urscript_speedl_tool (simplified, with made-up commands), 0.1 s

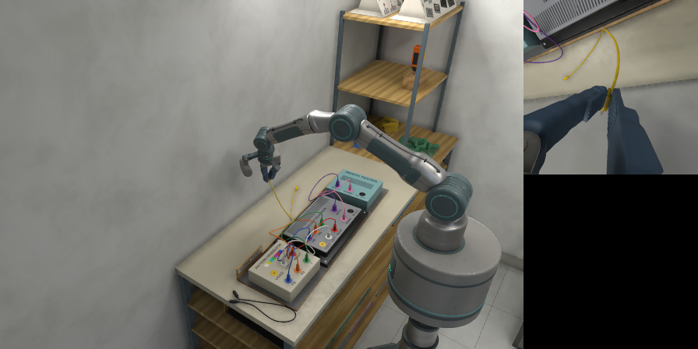R 7 1091 1624, 3 96 29, -93 13 -35, 8. Base. Camera 1325, -1 55 83, 100 2 0

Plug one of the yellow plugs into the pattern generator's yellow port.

speedl(in_tool([0.000, 0.000, 0.000, 0.00, 0.00, 0.00]), a=5)
rq_move(237)
set_base([0.104, 0.270, -0.01])
